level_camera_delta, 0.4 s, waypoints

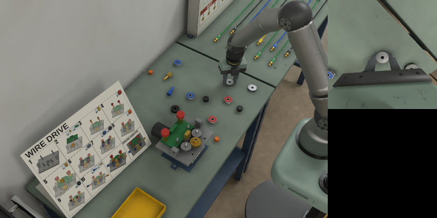R 283 1233 1160, 0 100 0, 99 0 16, 36. Base. Camera 1249, -1 78 63, 100 1 0

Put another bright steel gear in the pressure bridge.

R494472490500497500464 B500500500
